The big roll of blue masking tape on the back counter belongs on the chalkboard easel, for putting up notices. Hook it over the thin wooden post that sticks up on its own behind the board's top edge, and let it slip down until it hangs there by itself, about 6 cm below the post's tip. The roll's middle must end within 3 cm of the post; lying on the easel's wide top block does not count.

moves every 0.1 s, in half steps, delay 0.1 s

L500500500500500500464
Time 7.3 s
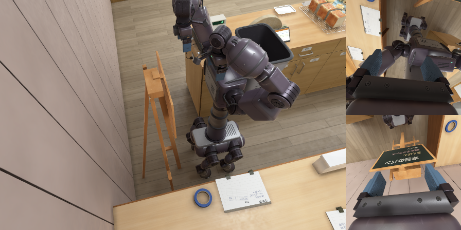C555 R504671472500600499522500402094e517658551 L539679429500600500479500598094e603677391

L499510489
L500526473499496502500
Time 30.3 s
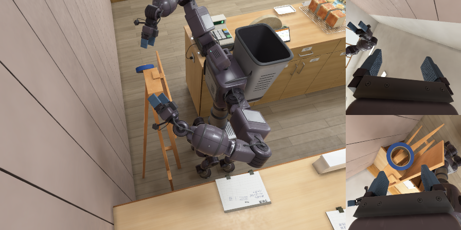C555 R450702512472588462533546582085e508678601 L470683403443459571475426437094e578723347

hold
hold
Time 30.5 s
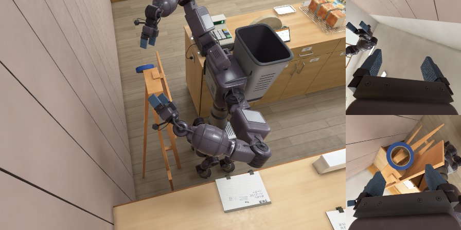C555 R451702512472588462533546582094e508678601 L470683403443459571475426437094e578723347

hold
hold
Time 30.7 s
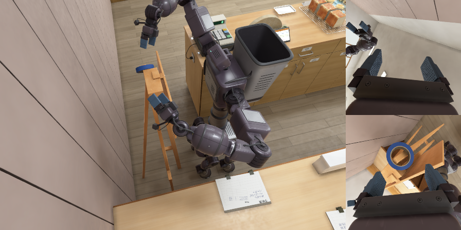C555 R451702512472588462533546582094e508678601 L470683403443459571475426437094e578723347

hold
hold
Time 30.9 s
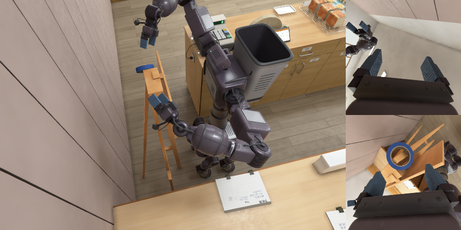C555 R451702512472588462533546582094e508678601 L470683403443459571475426437094e578723347

hold
hold
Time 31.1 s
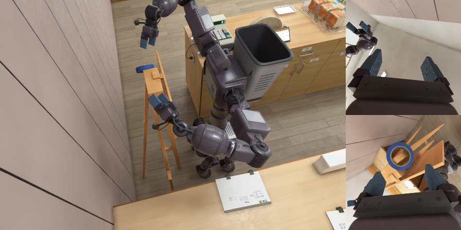C555 R451702512472588462533546582094e508678601 L470683403443459571475426437094e578723347

done
